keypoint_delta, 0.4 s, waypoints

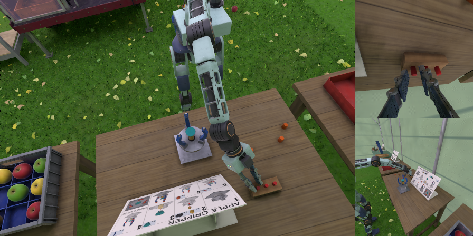R 209 815 152, 46 75 -48, 73 0 68, 27. Base. Camera 1725, -10 86 50, 99 12 0

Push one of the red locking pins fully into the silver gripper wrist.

R504508496500499499500499499
